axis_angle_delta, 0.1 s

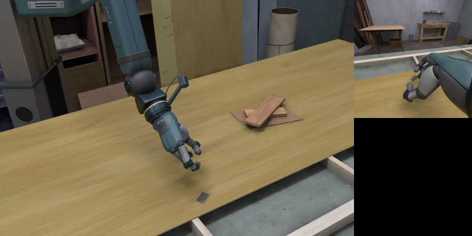R 532 -498 95, 65 -2 -76, 1 -100 4, 23, tips 16 21 107, 17 73 106, 6 43 71. Camera 564 -1150 602, -11 85 -51, 99 10 -4

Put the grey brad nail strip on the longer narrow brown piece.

position: -2.1 -3.4 -1.5; rotation: 0.06 -0.54 -0.84 6.1; gripper: 2.8; thumb: 0.0 -0.4 -0.1; index: -0.1 0.4 0.1; middle: 0.0 0.0 0.3
